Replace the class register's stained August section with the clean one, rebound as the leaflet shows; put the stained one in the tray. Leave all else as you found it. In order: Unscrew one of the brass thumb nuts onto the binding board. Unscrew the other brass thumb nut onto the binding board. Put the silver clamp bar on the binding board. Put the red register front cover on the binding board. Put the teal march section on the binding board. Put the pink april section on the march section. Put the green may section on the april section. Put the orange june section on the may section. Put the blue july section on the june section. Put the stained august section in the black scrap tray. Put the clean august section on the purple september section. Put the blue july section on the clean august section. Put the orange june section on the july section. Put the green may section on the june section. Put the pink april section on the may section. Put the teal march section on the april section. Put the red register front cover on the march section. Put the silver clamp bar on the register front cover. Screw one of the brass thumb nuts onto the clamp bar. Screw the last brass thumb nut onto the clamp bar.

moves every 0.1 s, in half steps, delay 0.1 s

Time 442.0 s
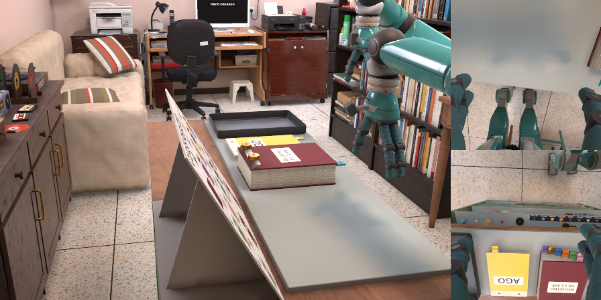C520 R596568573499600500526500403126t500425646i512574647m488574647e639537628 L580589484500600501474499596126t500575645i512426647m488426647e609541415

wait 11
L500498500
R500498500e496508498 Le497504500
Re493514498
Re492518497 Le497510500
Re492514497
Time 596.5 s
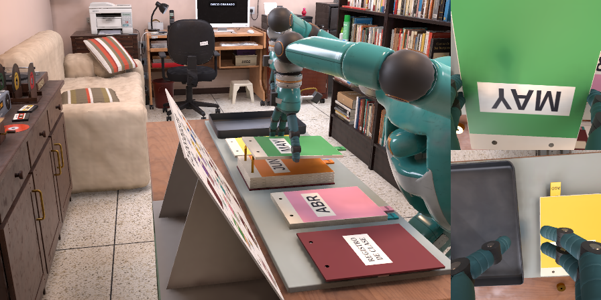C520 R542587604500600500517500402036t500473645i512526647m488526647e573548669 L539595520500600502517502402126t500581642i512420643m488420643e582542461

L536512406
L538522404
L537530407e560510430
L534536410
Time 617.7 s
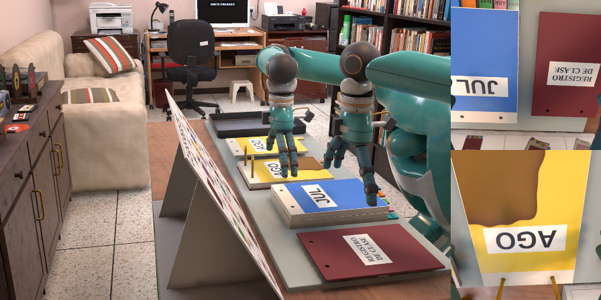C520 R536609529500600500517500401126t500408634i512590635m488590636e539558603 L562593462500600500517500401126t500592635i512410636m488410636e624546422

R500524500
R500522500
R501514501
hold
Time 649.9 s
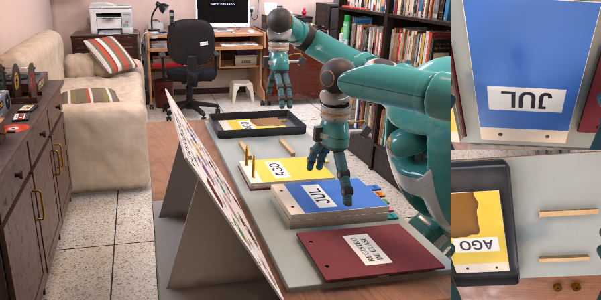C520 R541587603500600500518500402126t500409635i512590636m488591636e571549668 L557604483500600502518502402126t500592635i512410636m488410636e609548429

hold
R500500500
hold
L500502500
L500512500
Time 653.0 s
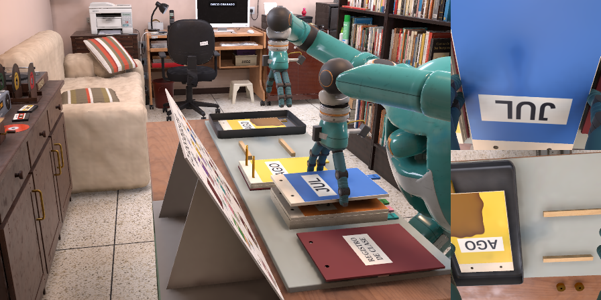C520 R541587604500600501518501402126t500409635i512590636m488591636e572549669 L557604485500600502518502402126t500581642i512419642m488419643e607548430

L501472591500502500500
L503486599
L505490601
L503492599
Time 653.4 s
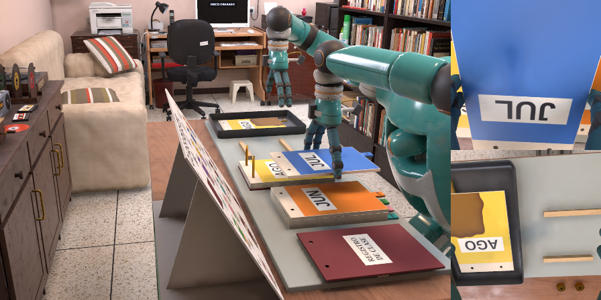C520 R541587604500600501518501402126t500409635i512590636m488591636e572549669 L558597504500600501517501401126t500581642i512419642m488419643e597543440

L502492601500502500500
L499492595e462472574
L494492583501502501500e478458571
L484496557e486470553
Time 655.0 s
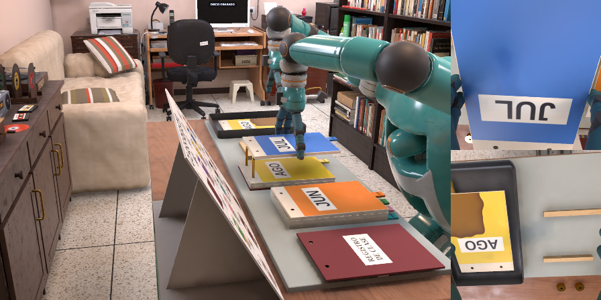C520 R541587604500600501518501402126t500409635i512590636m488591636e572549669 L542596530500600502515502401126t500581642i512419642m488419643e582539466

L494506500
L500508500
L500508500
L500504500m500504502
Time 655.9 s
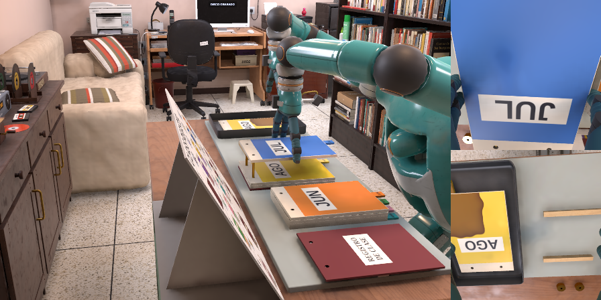C520 R541587604500600501518501402126t500409635i512590636m488591636e572549669 L540598530500600502515502401126t500581642i512419642m488419642e581540466

L501534499
L503536500
L503536500
L500534500
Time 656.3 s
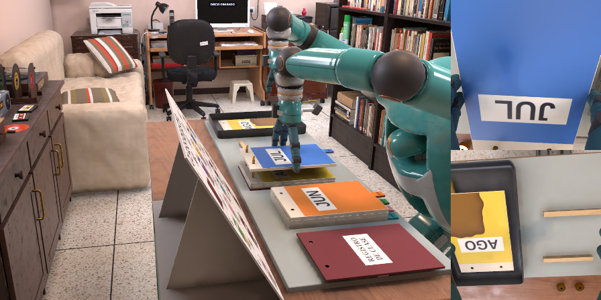C520 R541587604500600501518501402126t500409635i512590636m488591636e572549669 L541605530500600502515502401126t500581642i512419642m488419642e580543465

L500528500
L500520500t500493504i500506503m500506503
L500510500
hold
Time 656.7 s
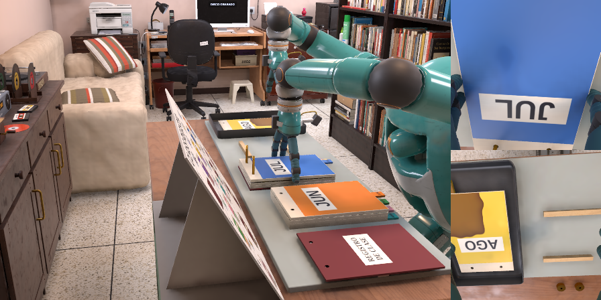C520 R541587604500600501518501402126t500409635i512590636m488591636e572549669 L541611530500600502515502401126t500581642i512419642m488419643e579546465

hold
Lt500495502i500505502m500504501
Lt500498501i500502501m500501501
Lt500501500i500499500m500499500
Lt500502499i500498499m500498499
Lt500503498i500497498m500497498
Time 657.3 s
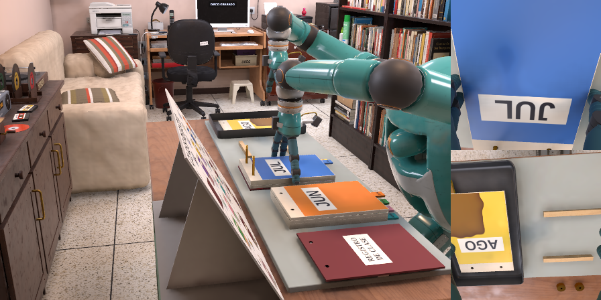C520 R541587604500600501518501402126t500409635i512590636m488591636e572549669 L541612530500600502515502401126t500583642i512417642m488417642e579546465

Lt500504497i500496497m500496497
Lt500508493i500492494m500492494
Li500494495m500494495
hold
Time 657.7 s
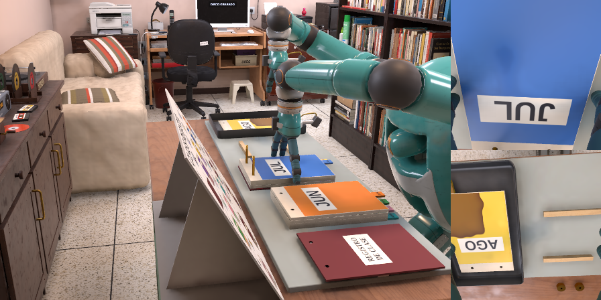C520 R541587604500600501518501402126t500409635i512590636m488591636e572549669 L541612530500600502515502401126t500588637i512412638m488412638e579546465

L500494500t500502499
L500478500
L503464492
L512464468
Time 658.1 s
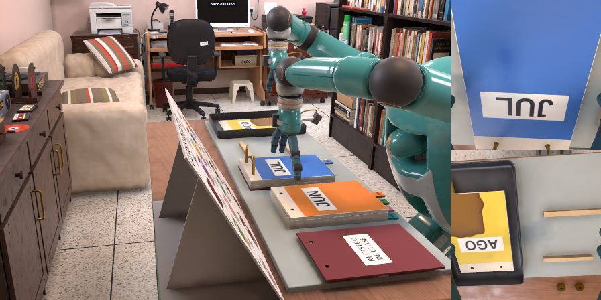C520 R541587604500600501518501402126t500409635i512590636m488591636e572549669 L541609530500600502515502401126t500592635i512409636m488409636e579545465

L522474440
L528486421500498500500
L531494412
L531498412499498499500e553496431
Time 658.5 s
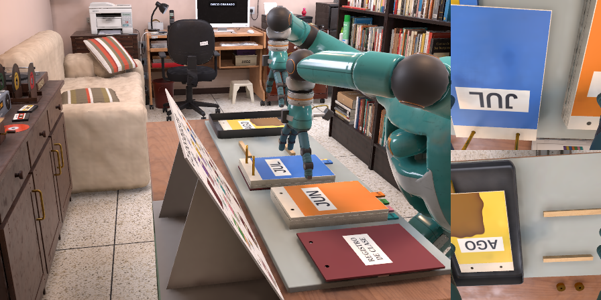C520 R541587604500600500518500402126t500409635i512590636m488591636e572549669 L545604516499600502516502401126t500592635i512409636m488409636e585543455

L531500412e557494435
L534498413500498497500
L533500414
L528502424500498500500
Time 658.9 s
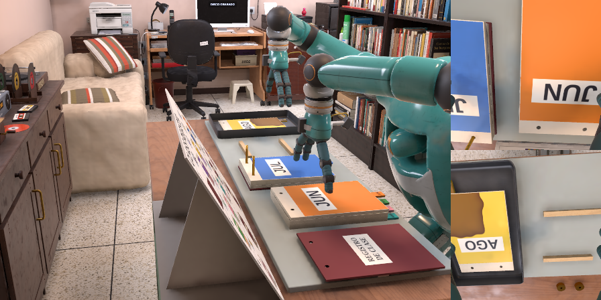C520 R541587604500600500518500402126t500409635i512590636m488591636e572549669 L552604499500600502517502401126t500592635i512409636m488409636e598542439

L523504436
L516508456
L508510474
L503508489
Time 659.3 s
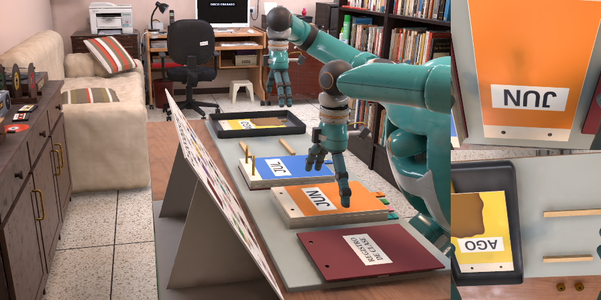C520 R541587604500600501518500402126t500409635i512590636m488591636e572549669 L557605484499600502518502402126t500592635i512409636m488409636e609544430

hold
hold
L500510500
L500522500499498499500
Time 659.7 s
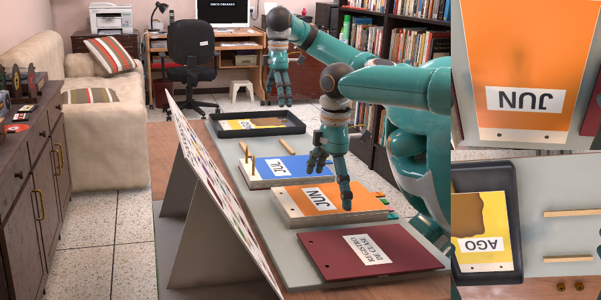C520 R541587604500600501518501402126t500409635i512590636m488591636e572549669 L557606483500600502518502402126t500592635i512409636m488409636e610545429

L500526500
L499522501500500500500
L500514503
hold
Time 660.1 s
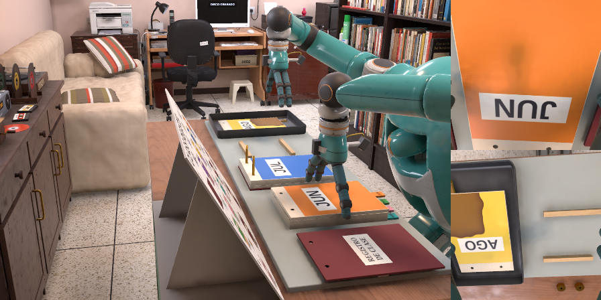C520 R541587604500600501518501402126t500409635i512590636m488591636e572549669 L557611483500600501518501402126t500592635i512409636m488409636e609547429

L500500500
hold
Lt500495503i500504503m500505503
Lt500487508i500512508m500513508
Lt500488508i500512508m500512508
Lt500490507i500512508m500510507
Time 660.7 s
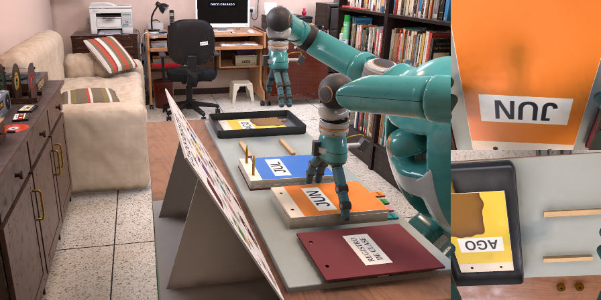C520 R541587604500600501518501402126t500409635i512590636m488591636e572549669 L557611483500600501518501402126t500587638i512413639m488414639e609547429

Lt500502498i500502501m500502501
Lt500499499i500500499m500500499
Lt500495502i500502500m500502500
Lt500493504
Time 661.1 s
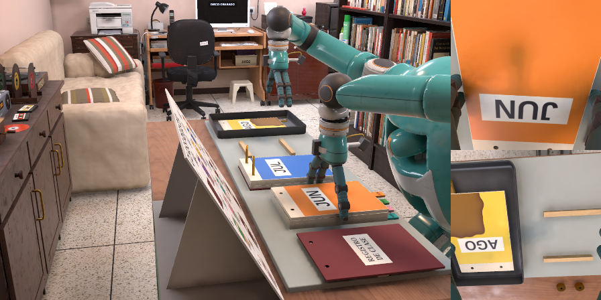C520 R541587604500600501518501402126t500409635i512590636m488591636e572549669 L557611483500600502518501402126t500583641i512419643m488419643e609547429

Lt500494503i500503501m500503501
Lt500494503i500505502m500505502
hold
Lt500494503
L500498500
L500486500
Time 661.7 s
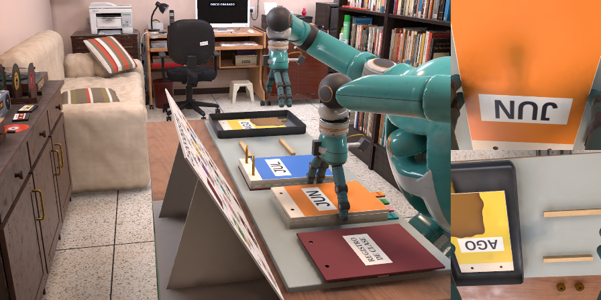C520 R541587604500600501518501402126t500409635i512590636m488591636e572549669 L557611483500600501518501402126t500582641i512419642m488419642e608547429

L500470503
L499450517
L500438535
L501450567e470468535
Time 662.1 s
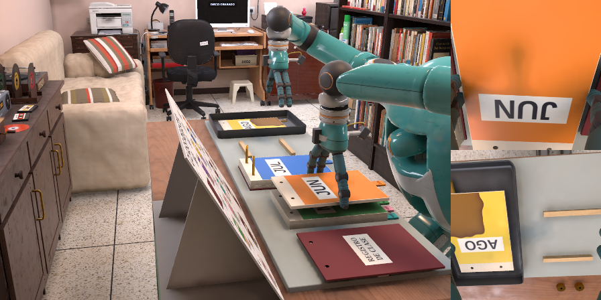C520 R541587604500600501518501402126t500409635i512590636m488591636e572549669 L557603486500600502518502402126t500582642i512419642m488419642e608545430

L502470592500502500500e453470550
L502484606e443474562
L501488609
L504490609
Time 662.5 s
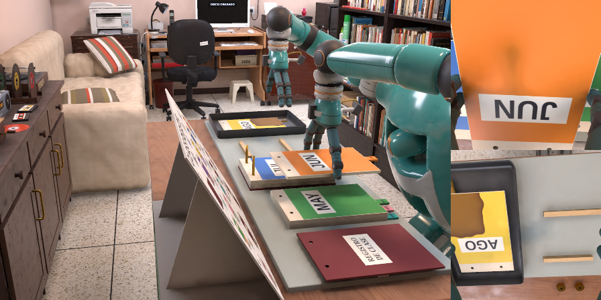C520 R541587604500600501518501402126t500409635i512590636m488591636e572549669 L558597506500600501517501401126t500581642i512419642m488419642e599538440

L504492606501502501500
L499492598
L491494583
L479500548
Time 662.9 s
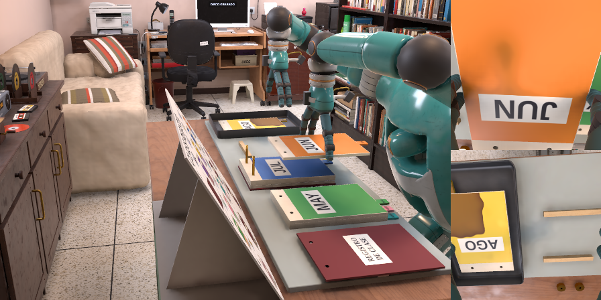C520 R541587604500600501518501402126t500409635i512590636m488591636e572549669 L558595528500600501516501401126t500581642i512419642m488419642e588535457

L470504514500502500500
L479502497
L493500498
L500500500501500501500
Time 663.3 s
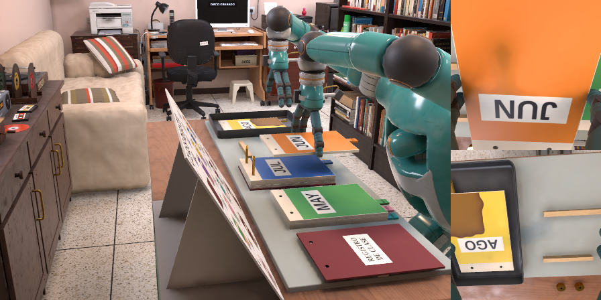C520 R541587604500600501518501402126t500409635i512590636m488591636e572549669 L554596532500600501516501401126t500581642i512419642m488419642e584536464

hold
L496498498
L486500496
L472502496
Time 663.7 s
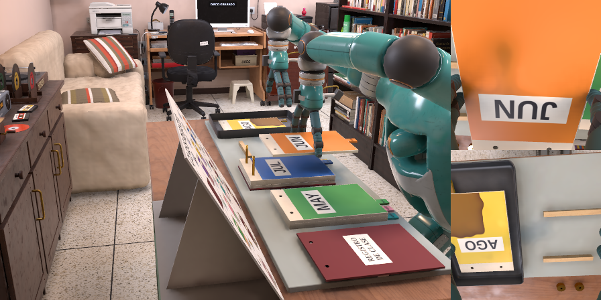C520 R541587604500600501518501402126t500409635i512590636m488591636e572549669 L553596532500600502516502401126t500581642i512419642m488419642e584536463

L455502492
L447502489
L455502492
L469500496
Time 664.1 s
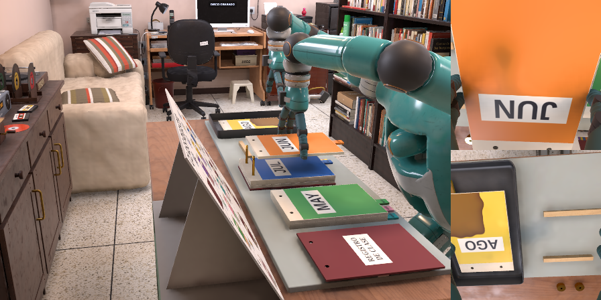C520 R541587604500600501518501402126t500409635i512590636m488591636e572549669 L543596530500600502516502401126t500581642i512419642m488419642e582538465

L485502498
L494508500
L500510500
L500508500
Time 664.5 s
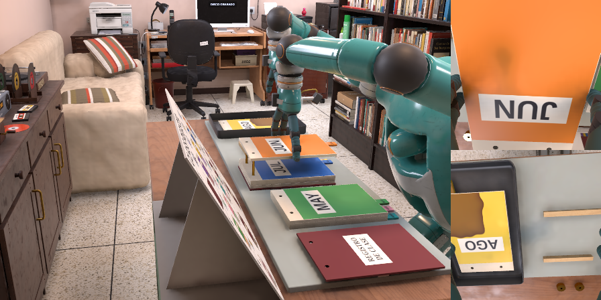C520 R541587604500600501518501402126t500409635i512590636m488591636e572549669 L540598530500600502516502401126t500581642i512419642m488419642e581539467

L500504500
hold
hold
L500514500
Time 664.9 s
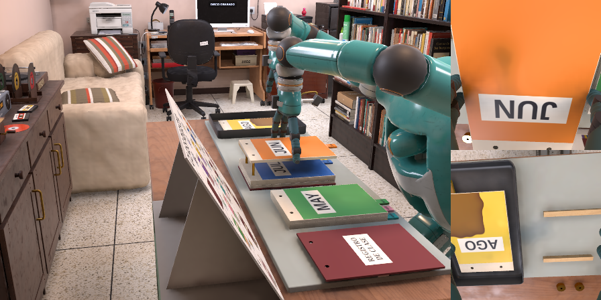C520 R541587604500600501518501402126t500409635i512590636m488591636e572549669 L540599530500600502516502401126t500581642i512419642m488419642e581540466

L500530500t500495502m500505503
L500540500
L501540501
L503534500
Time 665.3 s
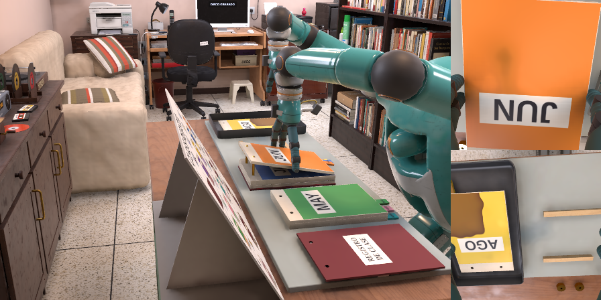C520 R541587604500600501518501402126t500409635i512590636m488591636e572549669 L540605530500600502516502401126t500581642i512421643m488420643e580543466

L501528499t500496502i500504502m500503501
Lt500496503i500505503m500504502
hold
L500514500t500495503m500506503
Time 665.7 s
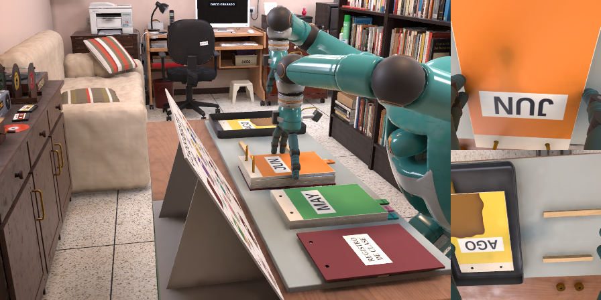C520 R542587604500600501518501402126t500409635i512590636m488591636e572549669 L540608530499600504516504401126t500578644i512421643m488421643e579545465

Lt500494502i500507503m500507503
Lt500493502i500507503
Lt500498500i500502501m500502501
Lt500507495i500494496m500494496
Lt500513492i500489493m500489493
Lt500513492i500489493m500489493
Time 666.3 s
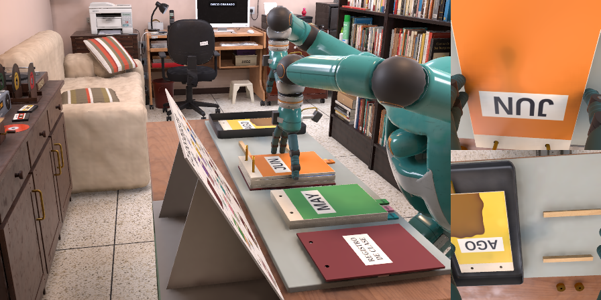C520 R542587604500600501518501402126t500409635i512590636m488591636e572549669 L540609530499600505516505401126t500579642i512420643m488420643e580545464

Lt500508495i500492495m500492495
Li500497498m500497498
L500498500
hold
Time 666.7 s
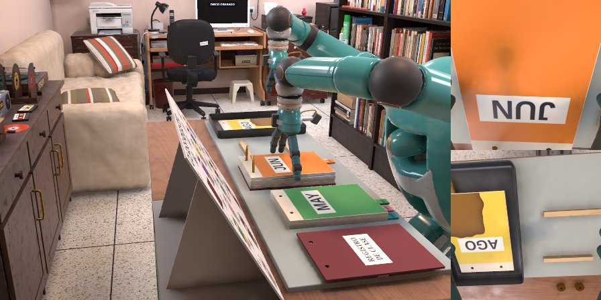C520 R541587604500600501518501402126t500409635i512590636m488591636e572549669 L540610530500600502516502401126t500592635i512409636m488409636e579545465

L500498500
L500486500
L502474496e508478500
L508472474e517480480
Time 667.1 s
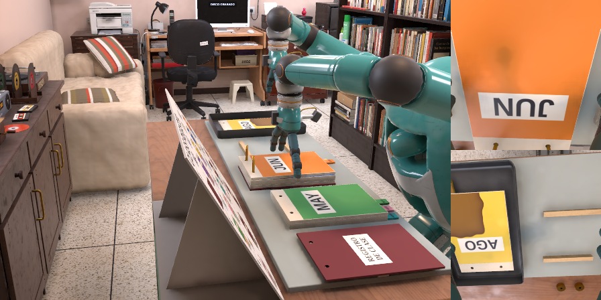C520 R541587604500600501518501402126t500409635i512590636m488591636e572549669 L540608530500600502516502401126t500592635i512409636m488409636e579545466

L518476449e526488455
L527488425e537494434
L533498414500498497500
L534502410
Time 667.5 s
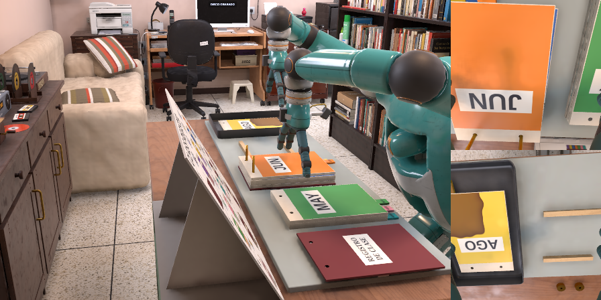C520 R541587604500600500518500402126t500409635i512590636m488591636e572549669 L545604517499600502516502401126t500592635i512409636m488409636e585541457

L534504410
L532504410
L531504412500498500500
L530504419
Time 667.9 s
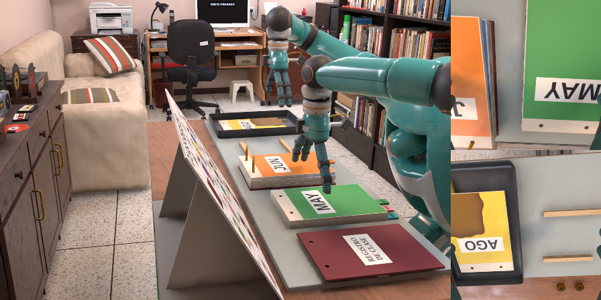C520 R541587604500600500518500402126t500409635i512590636m488591636e572549669 L552605497500600502517502401126t500592635i512409636m488409636e597543440

L526508431
L518512451
L511514471
L506510486
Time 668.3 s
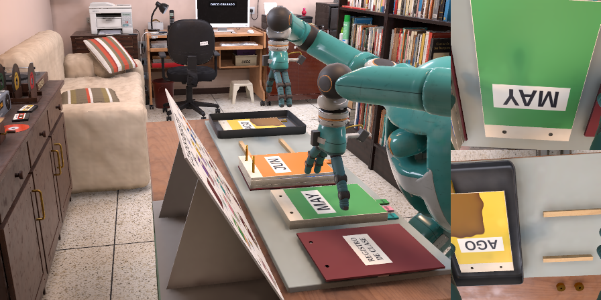C520 R541587604500600501518500402126t500409635i512590636m488591636e572549669 L557607484500600502517502402126t500592635i512409636m488409636e608545430

hold
hold
hold
L497510500
L497522500e496498504
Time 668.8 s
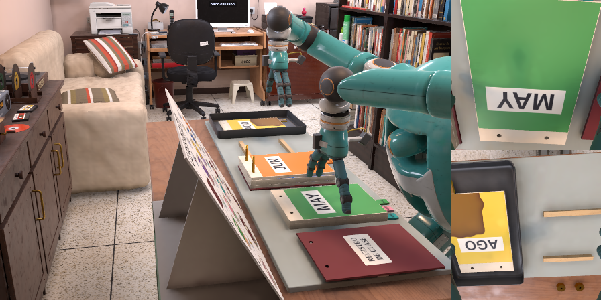C520 R541587604500600501518501402126t500409635i512590636m488591636e572549669 L557608483500600502517502402126t500592635i512409636m488409636e609546429

L499526501e496504501
L499520501e496506501
L500512500e499506499
L500504500
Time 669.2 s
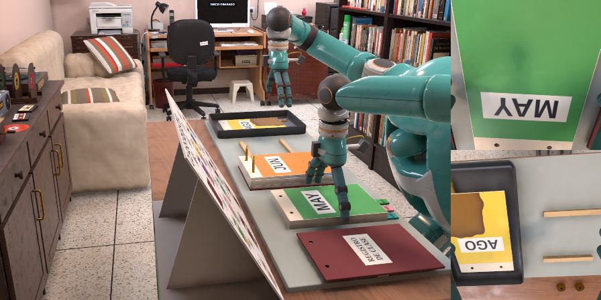C520 R541587604500600501518501402126t500409635i512590636m488591636e572549669 L557612483500600502518502402126t500592635i512409636m488409636e609546429

hold
hold
Lt500490507i500510507m500510507
Lt500486509i500513509m500514509
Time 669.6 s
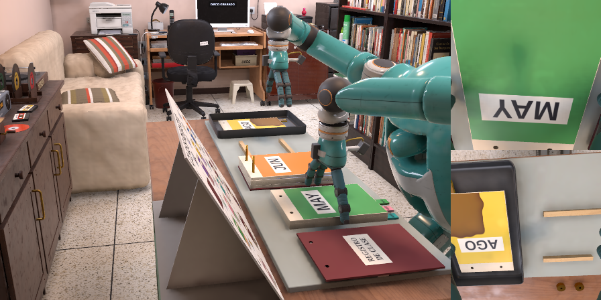C520 R541587604500600501518501402126t500409635i512590636m488591636e572549669 L557613483500600502518502402126t500592635i512410636m488410636e608547429

Lt500486508i500513508m500514508
Lt500498501i500502501m500502501
Lt500497501i500502500m500502500
Lt500493503i500504501m500505502
Li500505502
hold
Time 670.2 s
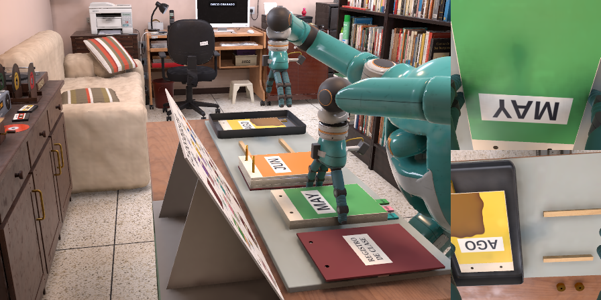C520 R541587604500600501518501402126t500409635i512590636m488591636e572549669 L557613483500600502518502402126t500582641i512419642m488419643e608547429

Li500505502m500506502
hold
L500494500
L500484500
L500472500
L500464500
L498454510
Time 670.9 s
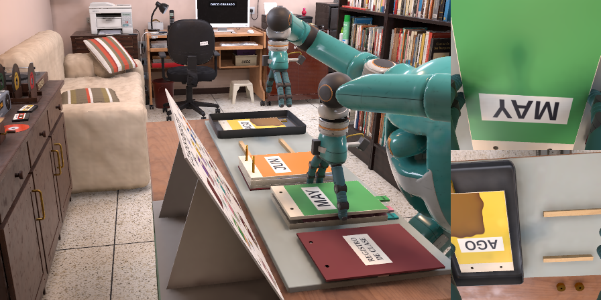C520 R541587604500600501518501402126t500409635i512590636m488591636e572549669 L557611483500600502517502402126t500582641i512420643m488420642e609546429

L500444530
L503448557
L501466585e456468547
L500482602
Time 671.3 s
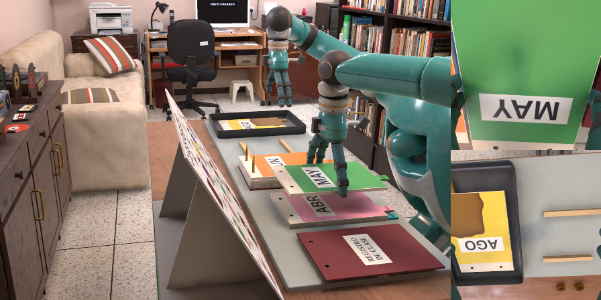C520 R541587604500600501518501402126t500409635i512590636m488591636e572549669 L557600487500600502517502402126t500582641i512420643m488420642e606541433

L503490608500502500500
L504492606
L504492606
L500494602
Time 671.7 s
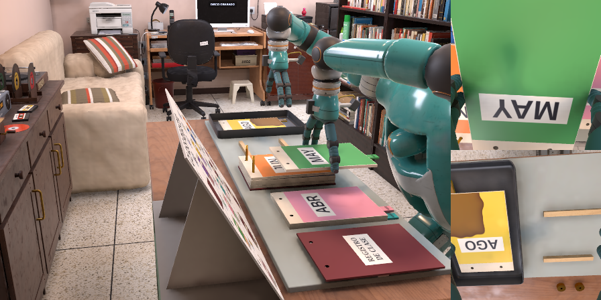C520 R541587604500600501518501402126t500409635i512590636m488591636e572549669 L558596512500600501517501401126t500582641i512420643m488420642e594536447

L497494592
L487498566
L473502530
L473502503
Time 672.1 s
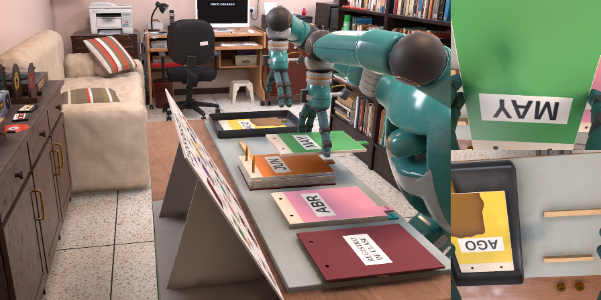C520 R541587605500600501518501402126t500409635i512590636m488591636e572549669 L557595532500600501517501401126t500582641i512420643m488420642e585534462

L486500496
hold
L500500500
hold
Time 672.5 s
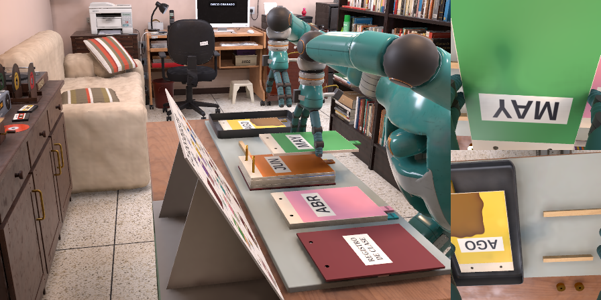C520 R541587604500600501518501402126t500409635i512590636m488591636e572549669 L553596532500600502517502401126t500582641i512420643m488420642e584535464

L493500498500502500500
L479500495
L464502492
L449504492
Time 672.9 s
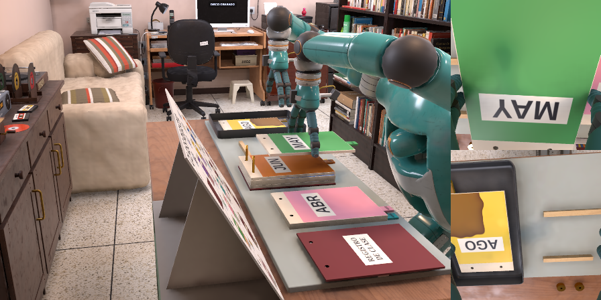C520 R541587604500600501518501402126t500409635i512590636m488591636e572549669 L551596532500600502516502401126t500582641i512420643m488420642e584536464

L449504492
L461504492499502501500
L476504495i500504502m500506503
L490506498
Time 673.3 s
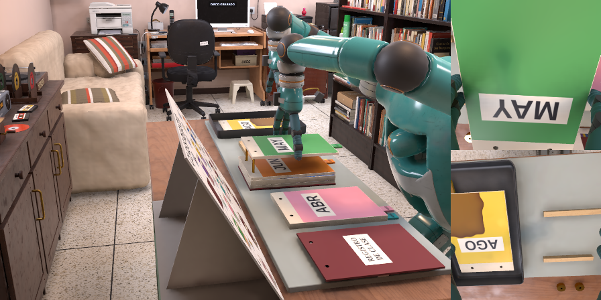C520 R541587604500600501518501402126t500409635i512590636m488591636e572549669 L541597530500600502515502401126t500582641i512420643m488420642e581539467

L499508501
L501508501
L500506500
hold
